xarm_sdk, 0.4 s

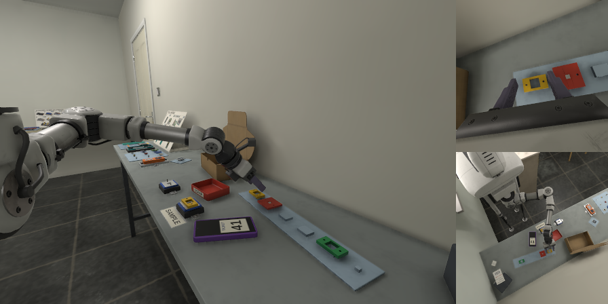R 837 35 53, 64 -22 -74, -32 -95 0, 61. Camera 318 -381 328, 66 71 -24, 73 -69 -2
arm.set_servo_cartesian([836.6, 35.4, 52.6, 179.8, -42.4, -18.5])
arm.set_gripper_position(474)

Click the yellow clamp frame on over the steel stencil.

arm.set_servo_cartesian([839.2, 31.2, 46.8, 179.7, -42.4, -18.4])
